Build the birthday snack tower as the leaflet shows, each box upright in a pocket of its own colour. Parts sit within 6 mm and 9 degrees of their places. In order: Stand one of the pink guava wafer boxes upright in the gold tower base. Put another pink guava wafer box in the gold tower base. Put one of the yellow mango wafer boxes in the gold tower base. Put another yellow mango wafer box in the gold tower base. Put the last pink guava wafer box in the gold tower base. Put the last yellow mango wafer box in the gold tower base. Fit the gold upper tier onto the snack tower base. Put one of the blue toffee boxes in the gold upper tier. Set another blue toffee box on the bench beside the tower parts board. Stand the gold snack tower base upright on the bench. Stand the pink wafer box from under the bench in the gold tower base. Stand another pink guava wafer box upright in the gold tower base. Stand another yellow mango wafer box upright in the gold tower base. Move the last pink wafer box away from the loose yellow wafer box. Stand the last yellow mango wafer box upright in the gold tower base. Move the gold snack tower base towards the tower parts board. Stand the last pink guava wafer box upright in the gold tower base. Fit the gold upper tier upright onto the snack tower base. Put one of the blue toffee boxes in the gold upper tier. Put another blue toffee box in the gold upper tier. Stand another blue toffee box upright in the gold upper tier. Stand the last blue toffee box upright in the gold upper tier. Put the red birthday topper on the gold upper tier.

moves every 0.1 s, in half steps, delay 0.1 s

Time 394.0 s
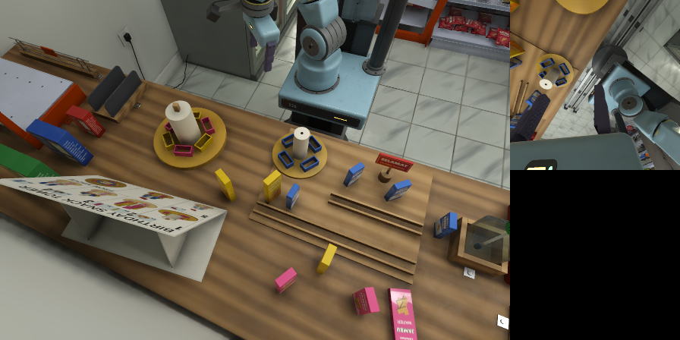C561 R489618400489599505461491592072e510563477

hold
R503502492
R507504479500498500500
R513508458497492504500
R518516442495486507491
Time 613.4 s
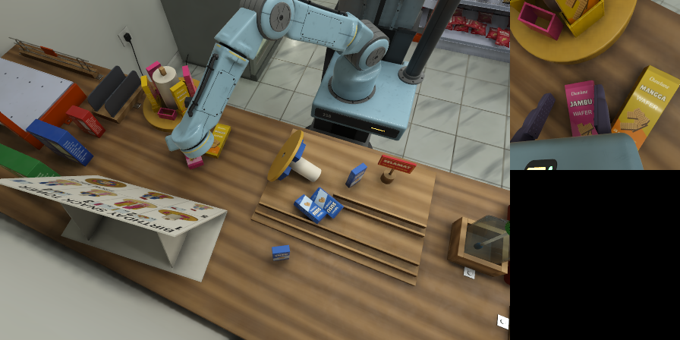C561 R438683384477576561593500536063e497600405

R496520497
R497512499
R497504499
hold
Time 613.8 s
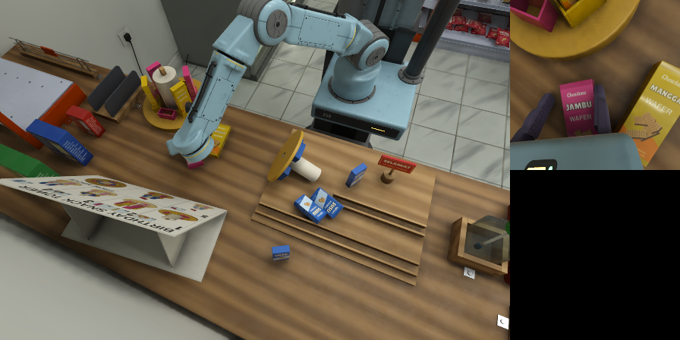C561 R437687384477576561593500536063e495603404

hold
R500500500499500498460
R500500500499500498460
R500500500500500500460
R500500500500500500460
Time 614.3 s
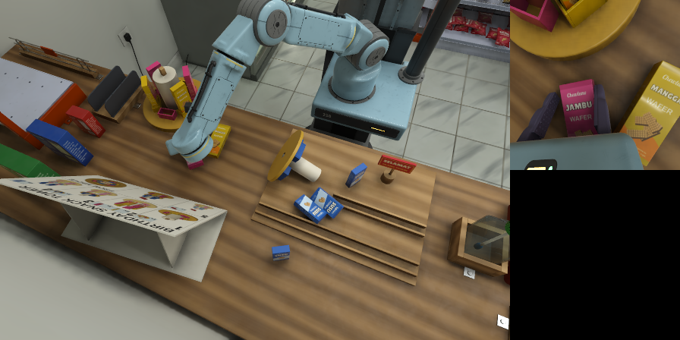C561 R437687384477577560593500536050e495603404

R500500500500500500490
R500500500500500500490
R500500500500500500490
hold
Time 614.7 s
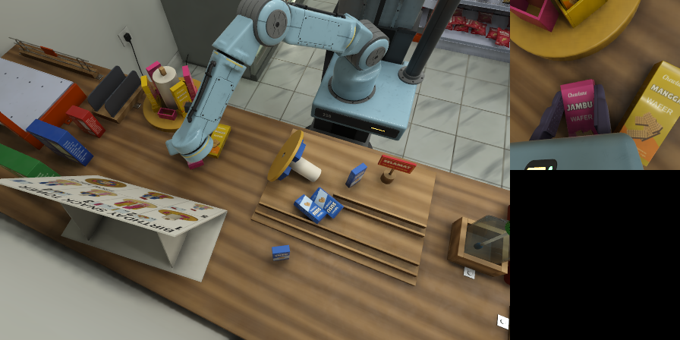C561 R437687384477576560593500536043e495603404

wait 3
R500488500
R502476499
R502458499e510480511
R504448500500504500500
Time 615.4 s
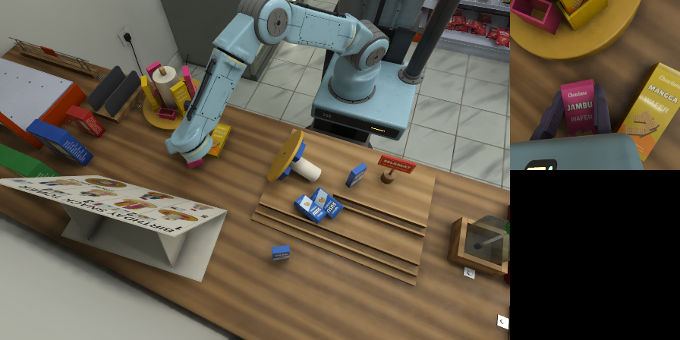C561 R437684384477577560593500536043e496602404

R519446497500510500500
R538452490500516500500
R557458485500524500500
R570468483500530500500
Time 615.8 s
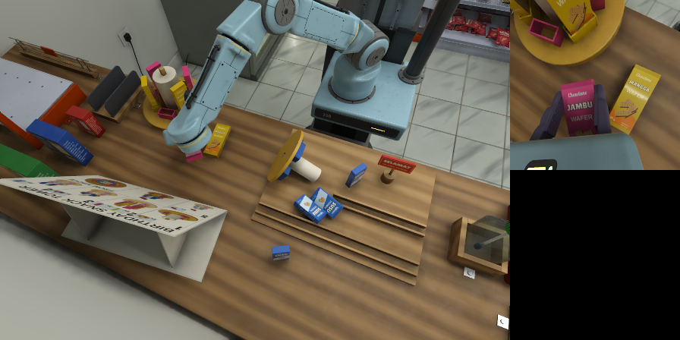C561 R442673383481577561596500529043e500596405

R577478480500532500500
R580486476502532499500e520488490
R581496475502532499500
R580506476501532497500
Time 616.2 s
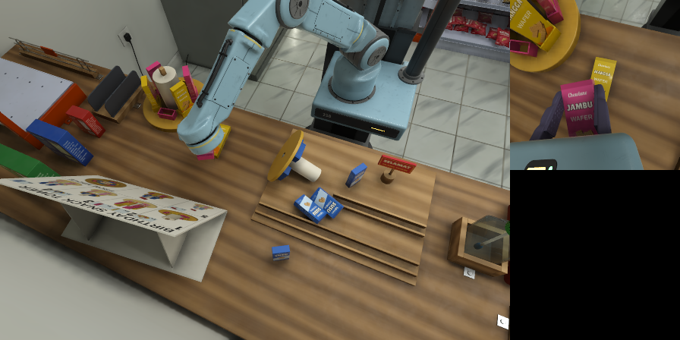C561 R458668378495577564600501506043e506592403

R579514474501534497500
R574522474500534500500
R571532476500532500500
R562538480500528500500
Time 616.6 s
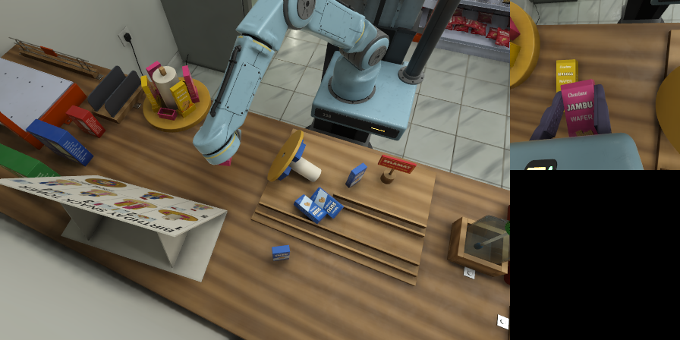C561 R475670373511576564598501482043e508591400

R544546485500520500500
R527546491500512500500e483522493
R512540496
R504530498
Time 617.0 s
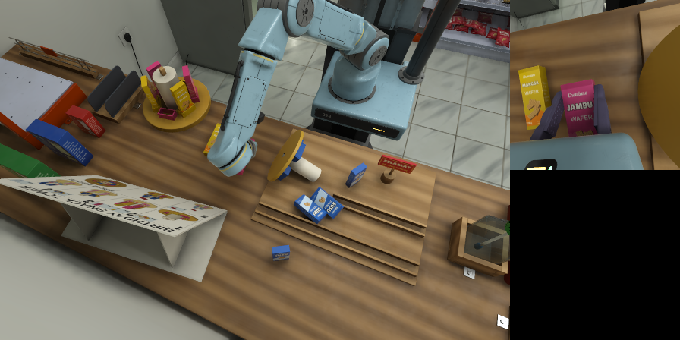C561 R485679370521576562594501467043e507594397

R500518500
R500510500
hold
hold
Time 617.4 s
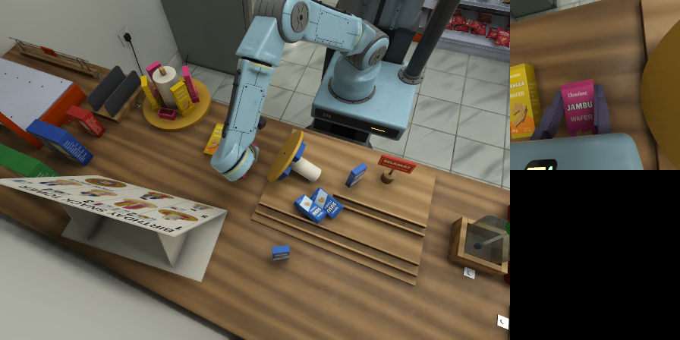C561 R485684369521576561594501467043e505597397

hold
R500504500
R500508500
R500510500
R500510500
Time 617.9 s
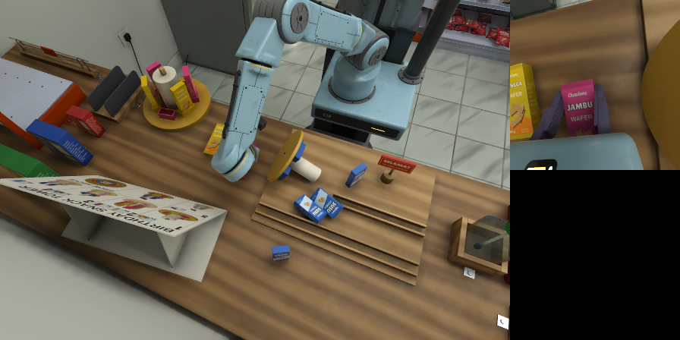C561 R485685369521576561594501467043e505597396

R500508500
R500504500
hold
hold
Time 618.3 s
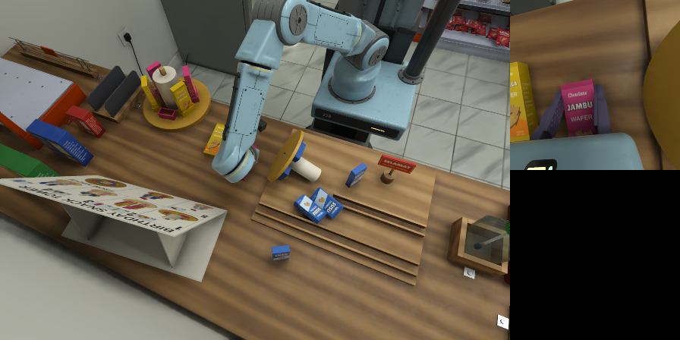C561 R485687369521576561594501467043e504598396

R500502500502500499511
hold
hold
hold
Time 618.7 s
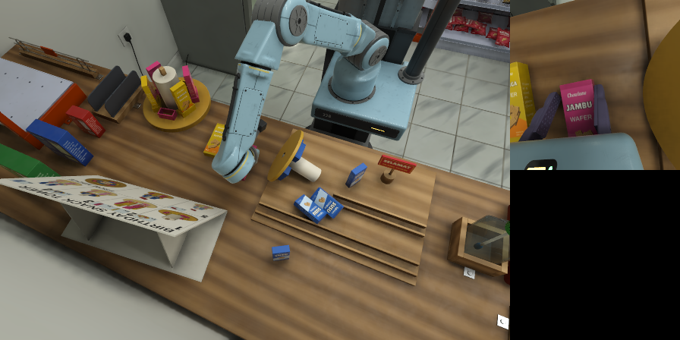C561 R485687369521576562594501467054e504598396

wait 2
R499490494
R498476487
R496460479
R492452475497500499500
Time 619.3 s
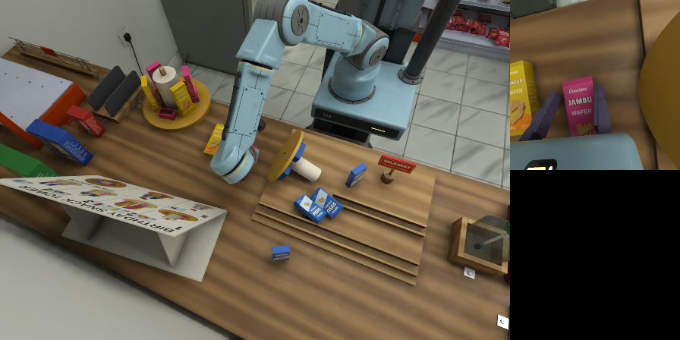C561 R485683368521576562594501467054e505598395

R485452483492500502500
R479458497485500505509
R471464510475500508500
R464472518468498512500
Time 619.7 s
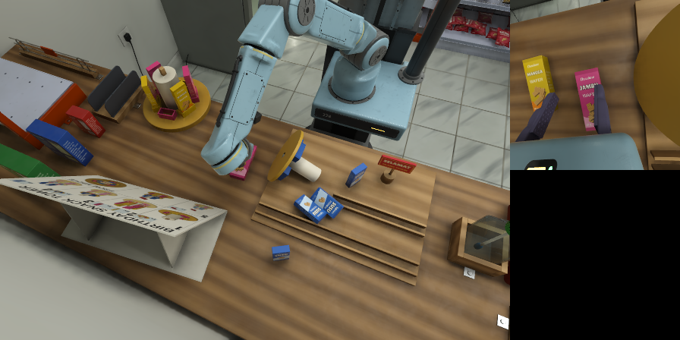C561 R481673365519581555594500467062e508593397

R458480528466498512500e499456574
R459488534464498513500e497460580
R462498537463498512500
R463502538463500512500
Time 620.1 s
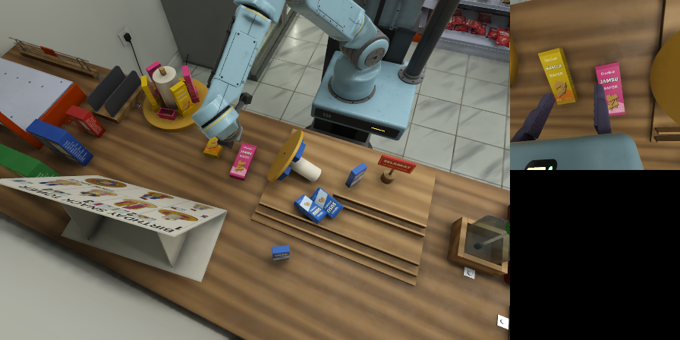C561 R472670371510594532595500468063e508584412

R468508538467500510500
R471512537470498511500
R478512533478498509500
R484512526487500504500
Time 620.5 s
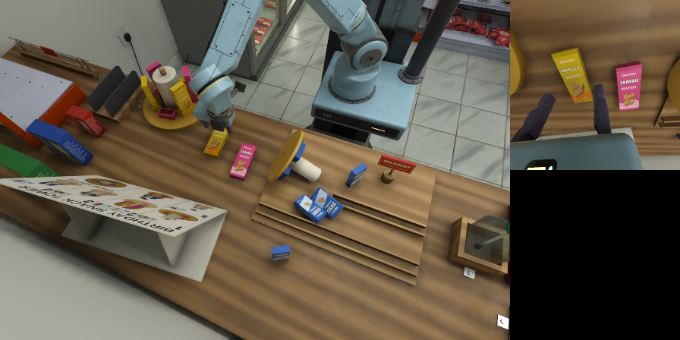C561 R466672380503600509595500469063e509579427

R488508517492500502500
R494506510
R498502505
hold
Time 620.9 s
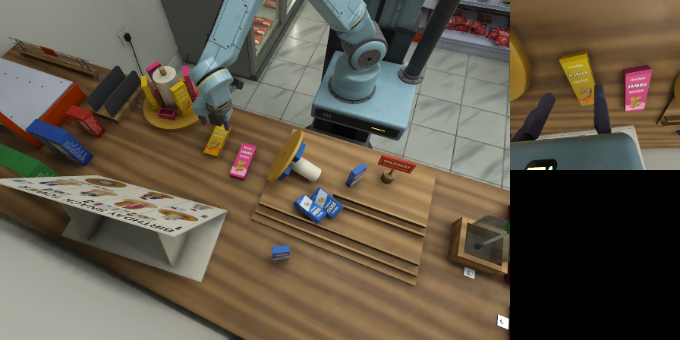C561 R464674383501600504595500470063e508578432

hold
hold
R500510500
R500520500
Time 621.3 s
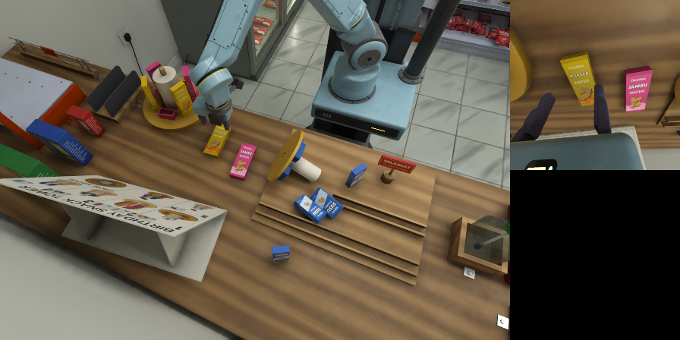C561 R464674383501600504595500469063e509578432

R498532501
R496540502
R496542502
R496538502
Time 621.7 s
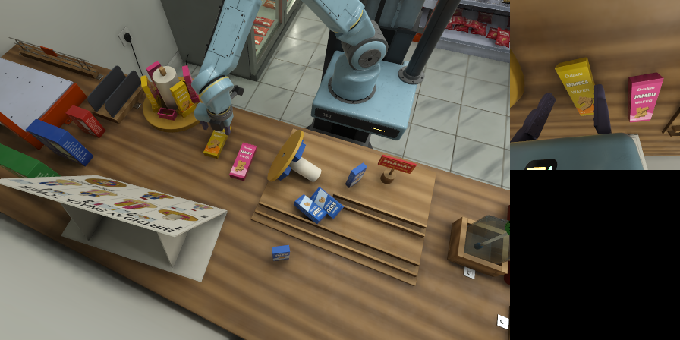C561 R463681383502600504595500470063e505581431

R496530502
R496522502
R496510502
R498504501
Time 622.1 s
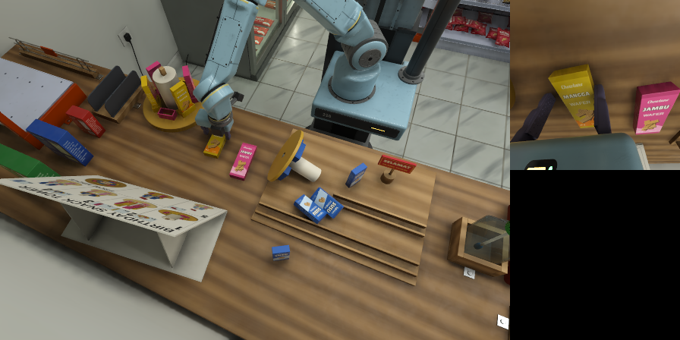C561 R463687384501600504595500470063e502584430

hold
R500500500500502500460
R500500500500502500460
R500500500500500500460
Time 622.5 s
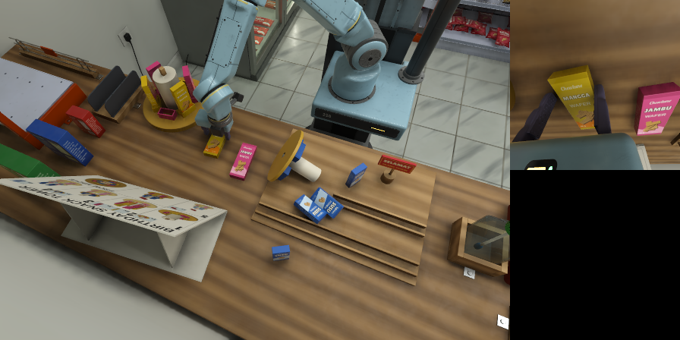C561 R462687384501600504595500469056e502584430

R500500500500500500460
R500500500500500500490
R500500500500500500490
R500500500500500500490
